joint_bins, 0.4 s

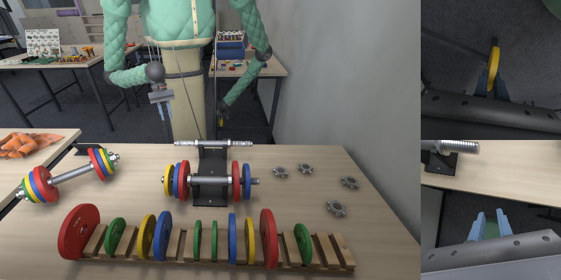R joints -25 22 -23 140 -1 -86 28, 382 -160 915, 41 5 -91, 7 -100 -2, 25. L joints -19 40 -89 72 16 -34 72, -301 332 435, -45 2 -89, -7 -100 1, 13. Torso joints 911. Base. Camera 1212 -159 1365, -78 19 -59, 26 96 -3

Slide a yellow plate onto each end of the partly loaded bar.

138 132 139 119 152 164 124 58 130 143 155 144 102 150 151 0 129 128 128 128
